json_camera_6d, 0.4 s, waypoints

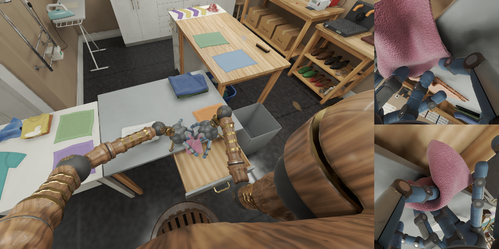R 72 108 1022, -46 61 64, -83 -5 -56, 0, tips 0 -9 173, 116 0 177, -19 6 173, -116 0 177. L 19 84 1068, 63 21 75, -69 59 42, 18, tips 0 18 178, 144 0 159, 0 -20 179, -146 0 157. Base. Head -20 56. Camera 1765, 0 -56 -83
{"right": {"position": [0.072, 0.108, 1.022], "rotation": [0.311, 0.789, -0.530, -0.829, -0.048, -0.557], "gripper": 0.000, "thumb": [0.000, -0.009, 0.173], "index": [0.116, 0.000, 0.177], "middle": [-0.019, 0.006, 0.173], "ring": [-0.116, 0.000, 0.177]}, "left": {"position": [0.019, 0.084, 1.068], "rotation": [0.347, 0.782, -0.518, -0.694, 0.586, 0.419], "gripper": 0.018, "thumb": [0.000, 0.018, 0.178], "index": [0.144, 0.000, 0.159], "middle": [0.000, -0.020, 0.179], "ring": [-0.146, 0.000, 0.157]}, "base": [0.000, 0.000, 0.000], "head": [-0.348, 0.977]}

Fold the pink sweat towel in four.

{"right": {"position": [0.049, 0.118, 1.012], "rotation": [0.282, 0.796, -0.535, -0.847, -0.056, -0.529], "gripper": 0.000, "thumb": [0.000, 0.010, 0.158], "index": [0.116, 0.000, 0.177], "middle": [0.000, -0.026, 0.145], "ring": [-0.116, 0.000, 0.177]}, "left": {"position": [-0.005, 0.102, 1.059], "rotation": [0.345, 0.779, -0.523, -0.696, 0.586, 0.414], "gripper": 0.029, "thumb": [0.000, 0.028, 0.182], "index": [0.146, 0.000, 0.158], "middle": [0.000, -0.020, 0.179], "ring": [-0.147, 0.000, 0.157]}, "base": [0.000, 0.000, 0.000], "head": [-0.346, 0.977]}
